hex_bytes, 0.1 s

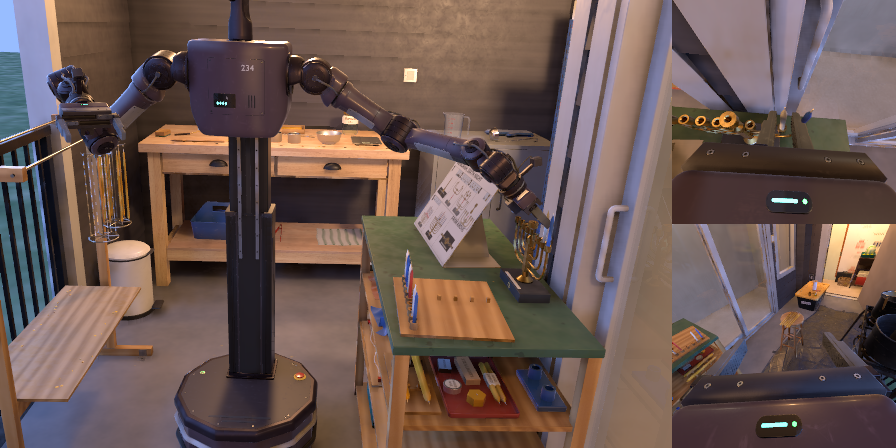R -552 270 1357, 53 34 -78, -82 -3 -57, 110. L 577 482 1478, 73 69 3, 4 1 -100, 21. Base. Camera 725, 1 33 95, 100 -4 0

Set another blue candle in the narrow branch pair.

8008008008008008000007F47F77177DF7EB802C93800800800
